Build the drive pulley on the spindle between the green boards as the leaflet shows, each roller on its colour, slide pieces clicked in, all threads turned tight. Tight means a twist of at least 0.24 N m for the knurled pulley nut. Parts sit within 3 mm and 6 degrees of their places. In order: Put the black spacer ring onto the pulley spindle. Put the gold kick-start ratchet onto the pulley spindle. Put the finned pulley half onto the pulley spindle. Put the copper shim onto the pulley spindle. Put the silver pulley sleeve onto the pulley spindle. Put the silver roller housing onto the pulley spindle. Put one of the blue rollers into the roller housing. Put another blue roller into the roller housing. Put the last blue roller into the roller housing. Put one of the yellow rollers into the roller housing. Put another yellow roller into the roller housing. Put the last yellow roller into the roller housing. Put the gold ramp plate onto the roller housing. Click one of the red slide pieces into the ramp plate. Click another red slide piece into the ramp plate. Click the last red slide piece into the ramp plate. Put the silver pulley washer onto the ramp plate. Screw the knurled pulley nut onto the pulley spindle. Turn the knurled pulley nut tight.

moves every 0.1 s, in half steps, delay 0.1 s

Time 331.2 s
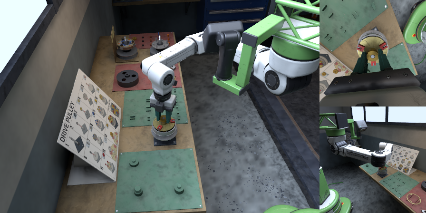C543 R495703446500600500585500447035e554642504

R500500500500526500500
hold
hold
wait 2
R500500500500454500500
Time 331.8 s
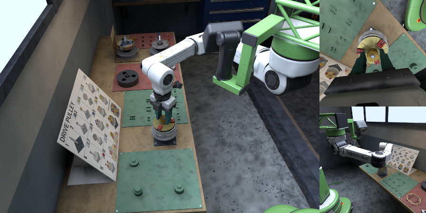C543 R495704446500600500578500438040e554643504

R500500500500408500500e500496502
R500498500500388500500
R500498498500386500500
R500498498500384500500
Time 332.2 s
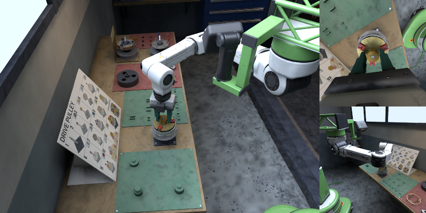C543 R495704446500600500599500486040e554642504

R500500500500384500500
R500500500500386500500
R500500500500386500500
R500500500500386500500
